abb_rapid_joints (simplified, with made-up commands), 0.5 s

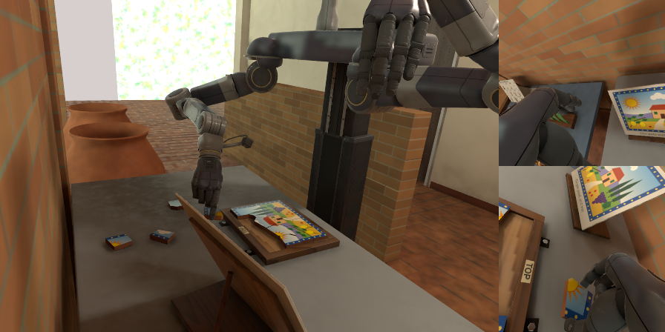R joints 42 67 -106 113 47 -52 26, 385 -13 68, 0 -1 -100, 56 83 -1, 30, tips 15 15 124, 14 75 126, 6 44 63, -10 41 57, -21 40 52. L joints 81 103 -43 98 81 -109 44, 402 410 443, 0 0 -100, -87 -50 0, 96, tips 15 12 123, 21 -106 124, 4 -106 125, -13 -107 122, -28 -104 102. Torso joints 582. Base. Camera 829 689 475, -59 -74 -32, -79 61 6
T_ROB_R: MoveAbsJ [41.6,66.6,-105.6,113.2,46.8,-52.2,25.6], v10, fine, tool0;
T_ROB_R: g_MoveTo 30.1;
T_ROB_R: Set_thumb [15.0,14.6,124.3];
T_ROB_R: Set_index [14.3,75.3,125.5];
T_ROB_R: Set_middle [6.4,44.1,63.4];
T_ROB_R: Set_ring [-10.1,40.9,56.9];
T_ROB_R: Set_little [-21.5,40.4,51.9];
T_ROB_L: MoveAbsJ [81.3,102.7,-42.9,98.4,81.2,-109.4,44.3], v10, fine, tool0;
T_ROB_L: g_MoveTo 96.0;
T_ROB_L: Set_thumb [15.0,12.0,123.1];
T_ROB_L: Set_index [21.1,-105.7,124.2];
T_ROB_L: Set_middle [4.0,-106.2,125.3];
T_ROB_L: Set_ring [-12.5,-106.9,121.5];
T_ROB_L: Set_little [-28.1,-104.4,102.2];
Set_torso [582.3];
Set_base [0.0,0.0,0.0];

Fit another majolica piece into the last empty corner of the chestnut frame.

T_ROB_R: MoveAbsJ [23.1,72.8,-101.3,94.0,94.7,-49.6,-39.7], v200, fine, tool0;
T_ROB_R: g_MoveTo 15.2;
T_ROB_R: Set_thumb [16.0,30.2,122.2];
T_ROB_R: Set_index [16.1,60.5,123.1];
T_ROB_R: Set_middle [6.4,45.0,62.8];
T_ROB_R: Set_ring [-10.0,42.6,56.2];
T_ROB_R: Set_little [-21.3,41.1,51.1];
T_ROB_L: MoveAbsJ [81.4,102.7,-42.8,98.5,81.2,-109.4,44.3], v10, fine, tool0;
Set_base [-0.1,0.2,0.0];
